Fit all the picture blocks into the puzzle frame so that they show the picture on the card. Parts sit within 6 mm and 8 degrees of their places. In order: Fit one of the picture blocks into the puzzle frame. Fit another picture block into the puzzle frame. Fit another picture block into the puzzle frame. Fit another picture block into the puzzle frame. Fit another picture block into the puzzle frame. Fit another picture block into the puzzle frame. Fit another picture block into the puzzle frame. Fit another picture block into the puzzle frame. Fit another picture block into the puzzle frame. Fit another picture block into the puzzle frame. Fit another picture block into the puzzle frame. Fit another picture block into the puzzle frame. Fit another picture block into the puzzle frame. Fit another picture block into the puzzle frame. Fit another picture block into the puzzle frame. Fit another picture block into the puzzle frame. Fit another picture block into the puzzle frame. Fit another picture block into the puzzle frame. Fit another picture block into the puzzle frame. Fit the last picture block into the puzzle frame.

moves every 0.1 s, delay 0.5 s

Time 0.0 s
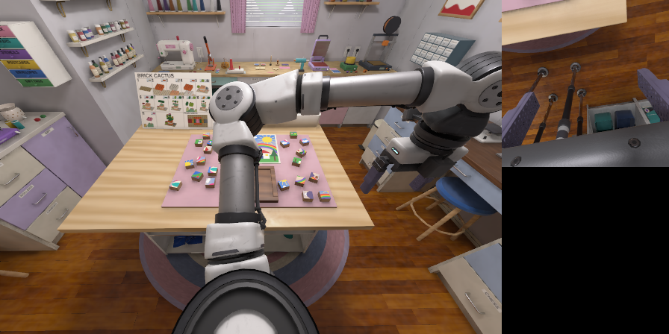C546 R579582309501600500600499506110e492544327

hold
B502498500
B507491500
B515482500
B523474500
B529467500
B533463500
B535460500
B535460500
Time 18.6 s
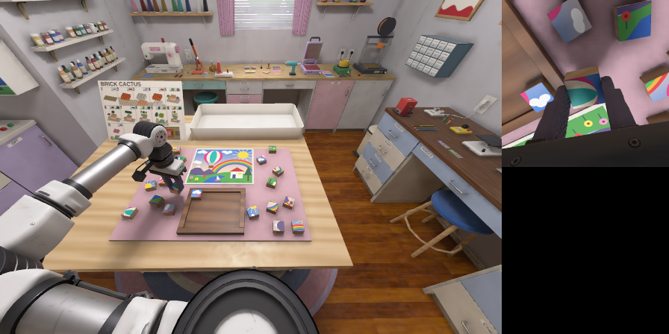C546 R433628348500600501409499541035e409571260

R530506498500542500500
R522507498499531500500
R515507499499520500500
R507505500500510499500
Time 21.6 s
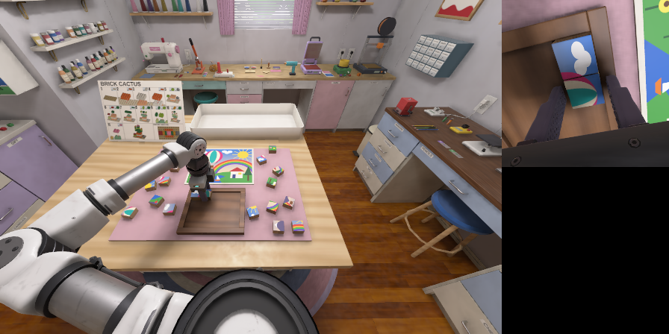C546 R456637347500600501500499600046e410577268

R440497512500491500500
R436499513500490500500
R434501514500490500500
R434502514500490500500
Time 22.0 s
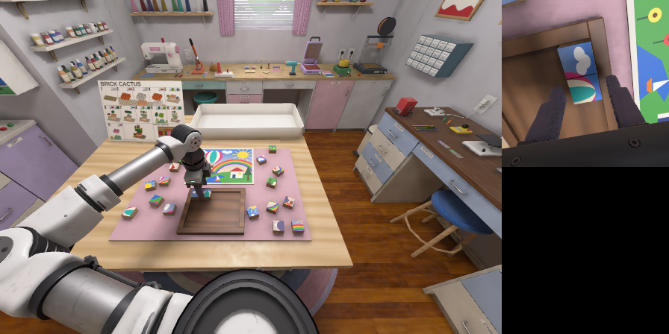C546 R451631348500600501498499600046e410574266

R436504513500491501500e502505509
R442506512500492501500e502507511
R457507509500494501500
R472506507501496501500
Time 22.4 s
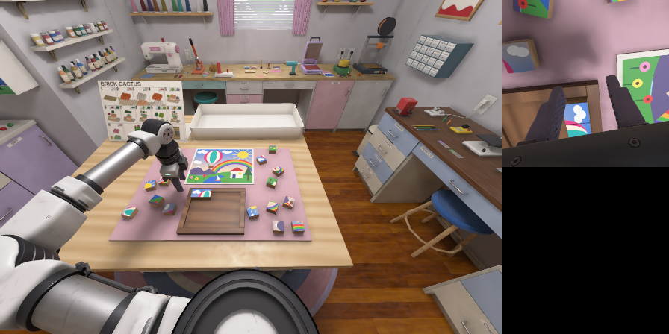C546 R423629353501600501484499599046e409574264

R487506503501498501500
hold
hold
hold
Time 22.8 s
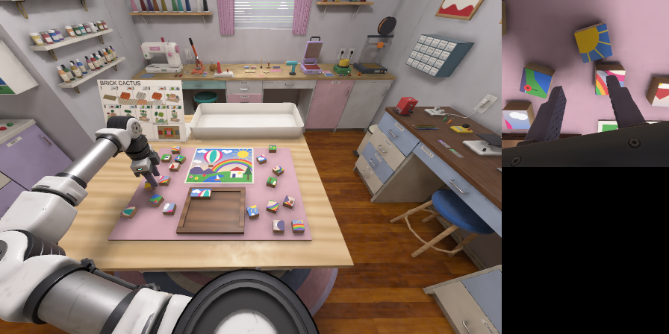C546 R402632357501600500473500596046e410577268

hold
R500506500
R500511500
R500515500
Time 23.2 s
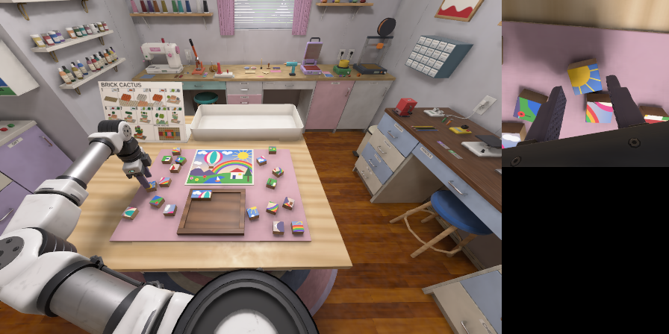C546 R397634359500600501471499596046e410578269

R500514501
R500510500
R500506500499500500484
R500503500
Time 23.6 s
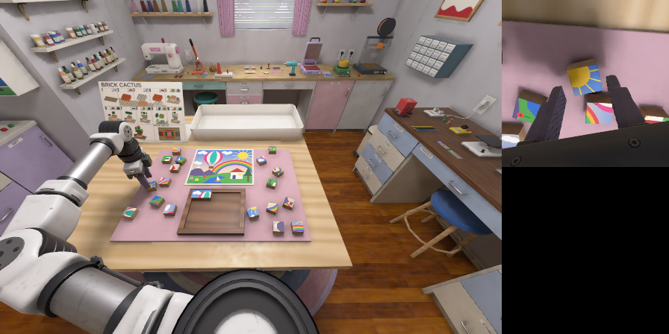C546 R397636359500600501471499596046e410579269

hold
R500501500
hold
hold
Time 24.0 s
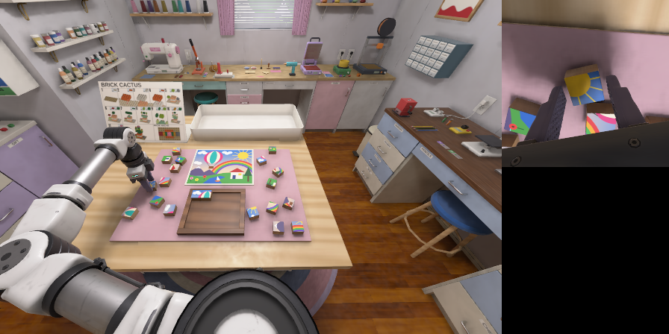C546 R397640359500600501471499596046e410581269

hold
hold
R501492500500500500495
R504483499
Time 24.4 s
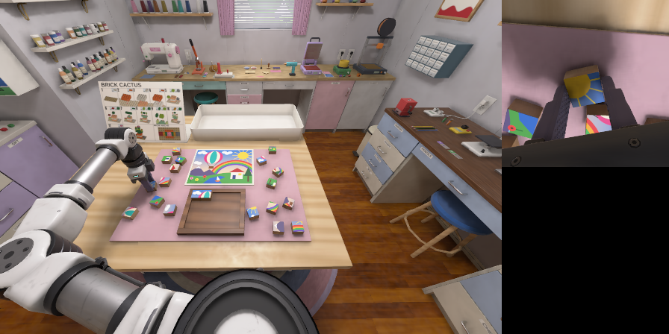C546 R397641359500600501471500596035e410581269

R510475498500501500500
R518473497500502500500
R534477496500503500500
R550485493500505500500
R562492491500506500500
R566496490500507499500
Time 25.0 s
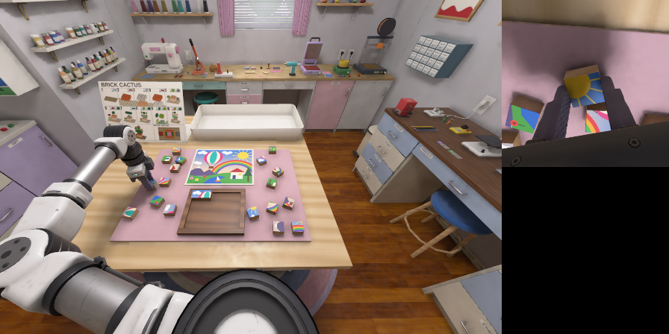C546 R398636358500600500471500596035e410578268

R567498490500507499500
R567500490500507499500
R568500490499506499500e503503513
R568500490499506499500e505501518
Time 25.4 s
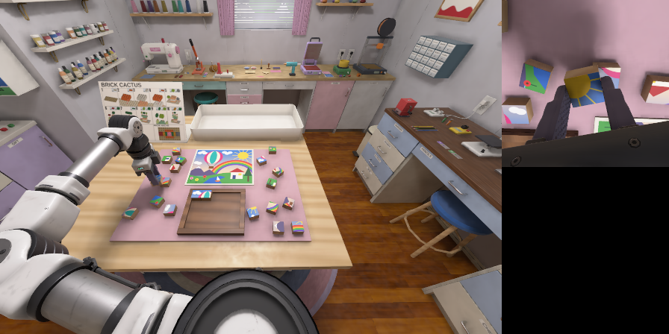C546 R414628356499600501476499597035e410574266

R567501490500507500500e507499522
R566502490500507500500e509499526
R564504491500507499500
R559506492500506499500
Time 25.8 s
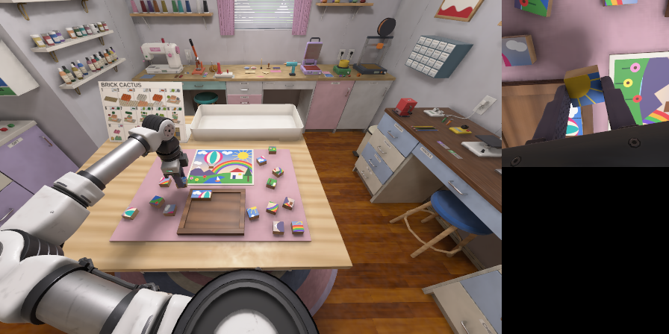C546 R444628352500600501486499599035e410574268

R544508494500504500500
R528507496500503500500
R513505498
hold
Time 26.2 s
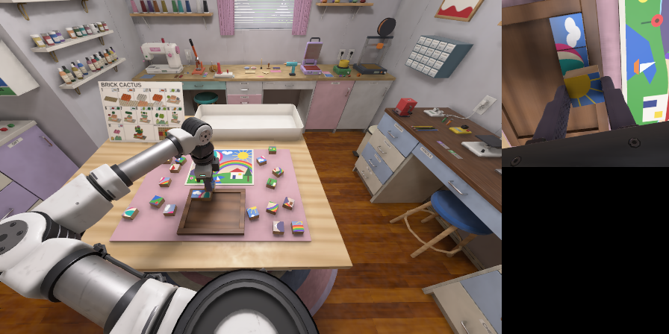C546 R467628348499600501495499600035e414574278

hold
hold
hold
R500505500
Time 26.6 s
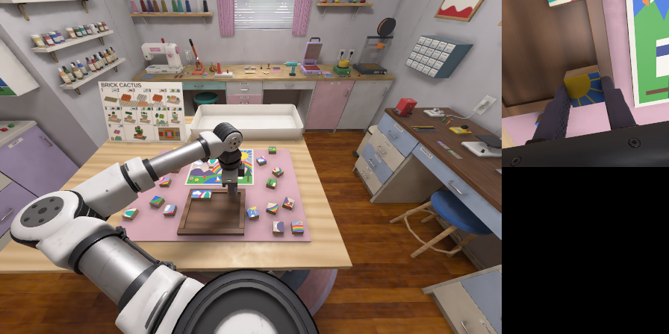C546 R483631346500600501501499600035e417574285

R500511500
R500514500
R500514500
R501511500
R501508502
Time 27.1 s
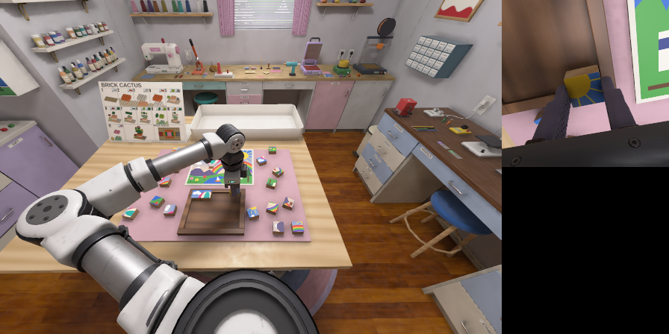C546 R484632346500600501501499600035e417575285

R501505502
R501503501500500500511
hold
hold
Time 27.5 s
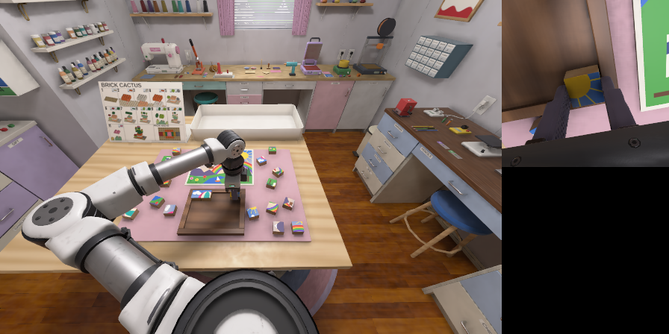C546 R484637346500600501501499600035e417577286

hold
hold
hold
hold
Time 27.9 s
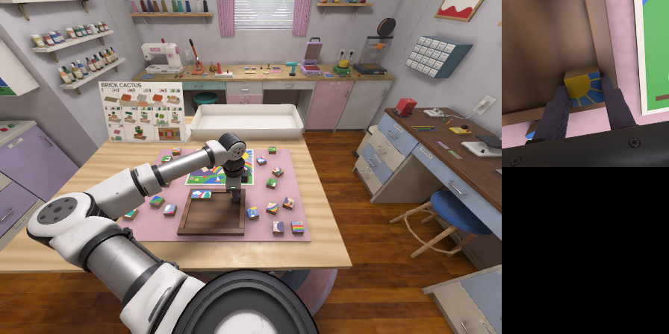C546 R484639347500600500501500600035e417578286

hold
R500493501
R501486502
R504482507
R509484515
R517489529
R524494541
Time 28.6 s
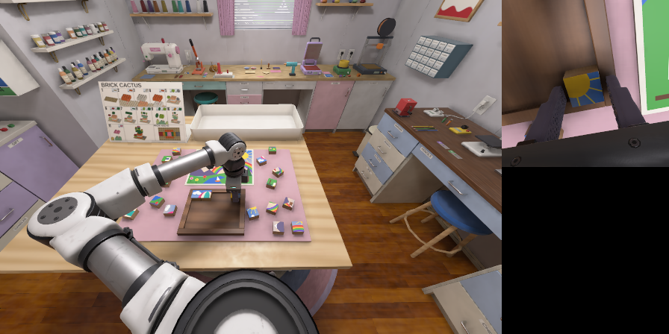C546 R484639347500600501501499600046e417577286

R529498549
R531500553
R532500555
R532500555
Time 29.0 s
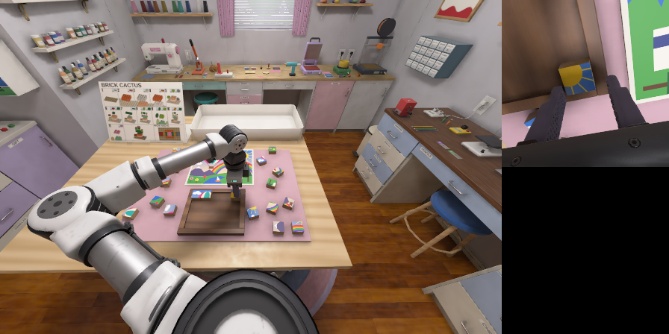C546 R487632351500600501501499600046e421574292

R532500555501501500500
R532500555
R532501555
R532502554
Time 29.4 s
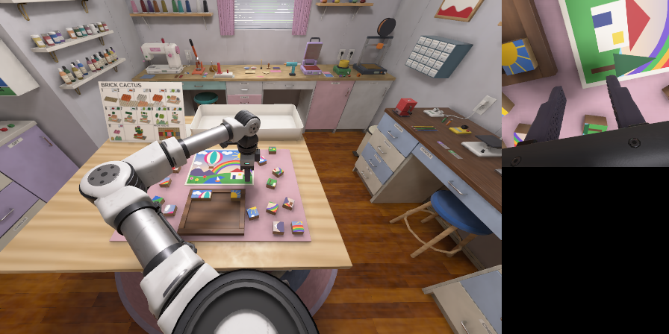C546 R498631370500600500501500600046e436574310

R531504553
R528505549501501500500
R521507536
R513507523
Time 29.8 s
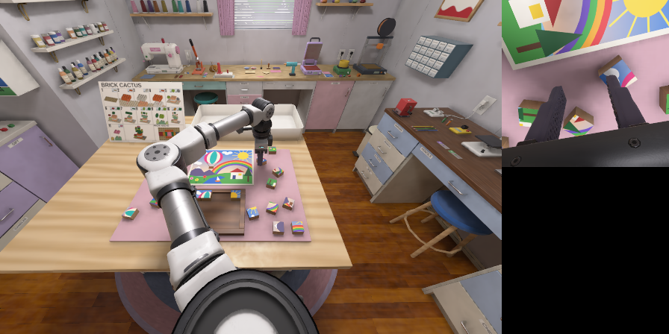C546 R513631395500600500501500600046e457574325

R505504512
R501501505
hold
hold
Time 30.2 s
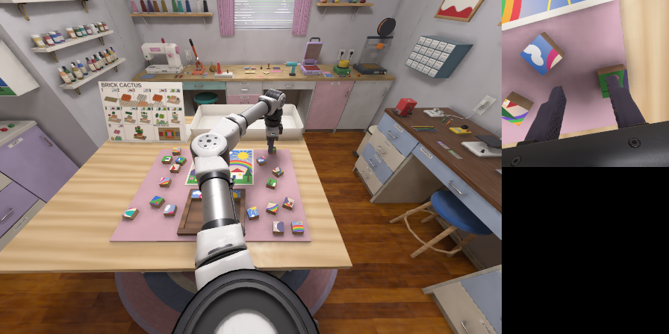C546 R523633412501600499502501600046e483576333

R500506500
R500512500
R500516500
R499515500
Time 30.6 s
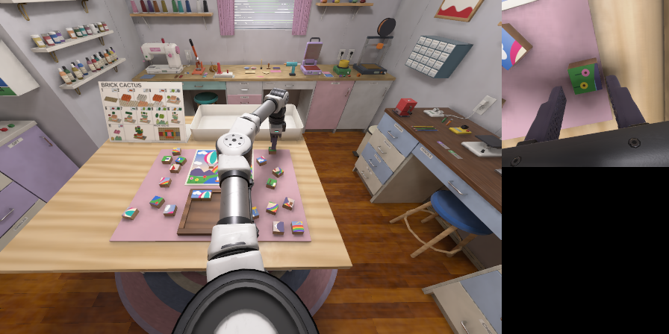C546 R526634416501600500502500600046e488577334

R499511500
R500506500500500500484
hold
R500502500
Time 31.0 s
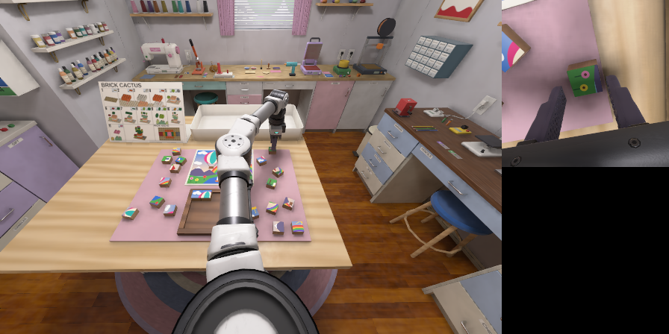C546 R526637416501600500502500600046e488579334

hold
hold
hold
R500501500500500500495
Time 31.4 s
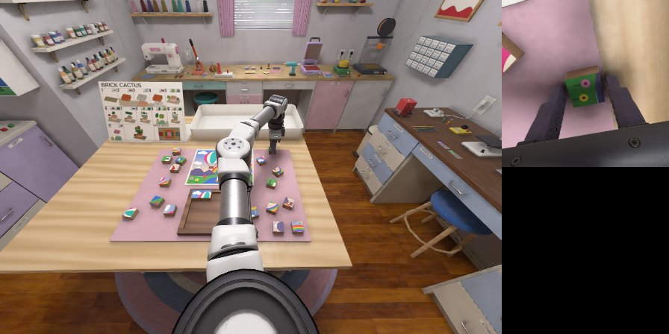C546 R525641416501600500502500600046e488580334

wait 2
R499492499
R497483497
R494474493
R488473486
R479478473
R469485462
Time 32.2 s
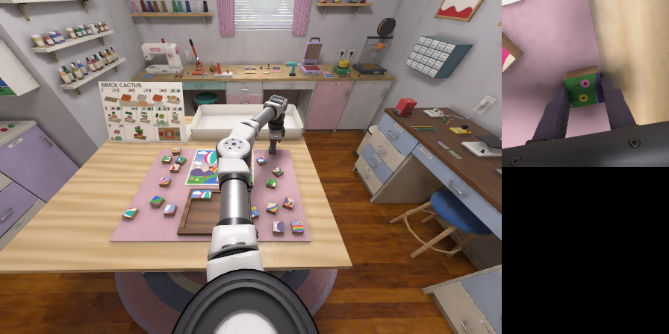C546 R525641416501600500502500600035e487580334

R462492453e430498474
R459495449
R458499447499499500500
R458500447
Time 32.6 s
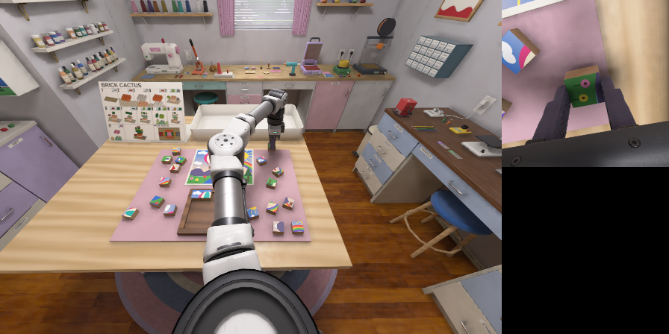C546 R522631412500600501502499600035e476574332

R458500448
R458500448
R458500448
R458500448
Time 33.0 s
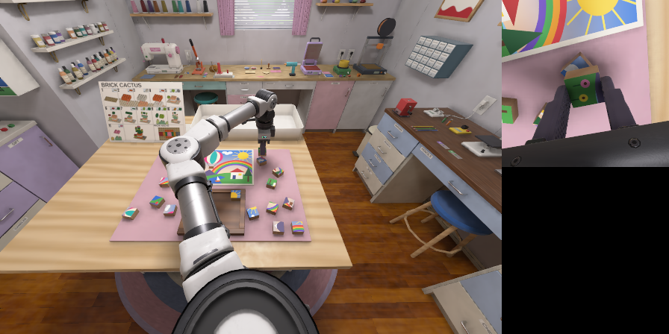C546 R507628394500600501502499600035e449573320

R458500448
R458500448
R458500448499499500500
R459500448
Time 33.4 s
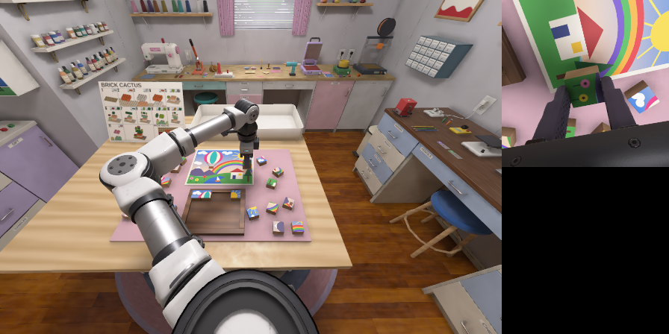C546 R490628373500600501501499600035e428573302

R459501449e478506433
R459502449e484507432
R460504451e489508432
R464506455
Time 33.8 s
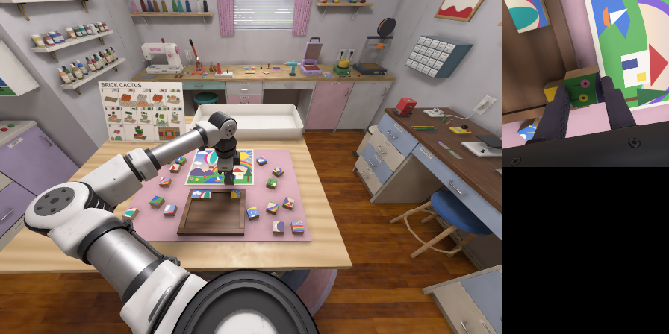C546 R474628352500600501501499600035e414573279

R473507467
R483508479
R492505490
hold
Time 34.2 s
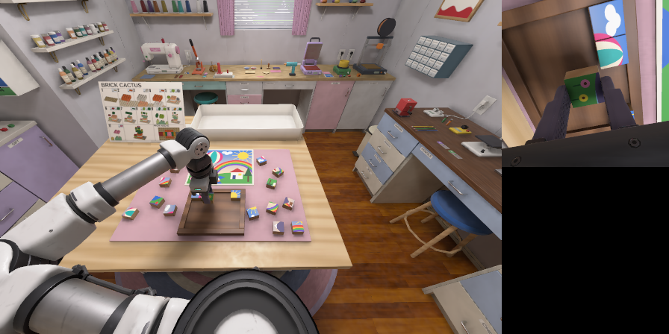C546 R457628331500600501501499600035e407575252

hold
R500500501
hold
hold
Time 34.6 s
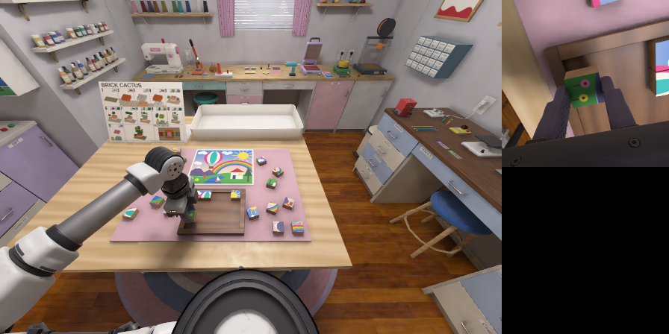C546 R447631319500600501501499600035e407577238

R500505500
R500511500
R500514500
R500514500
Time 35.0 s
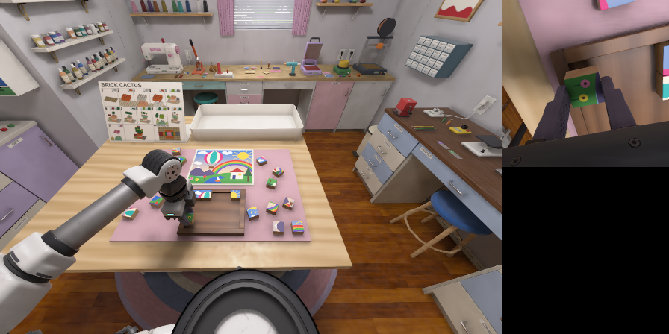C546 R447631319500600501501499600035e407577238

R499511499
R499508498
R499505498
R499503499500500500511
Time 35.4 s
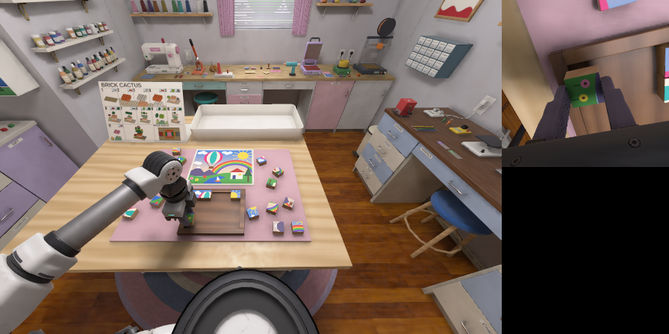C546 R447634319500600501501499600035e407579238

hold
hold
hold
hold
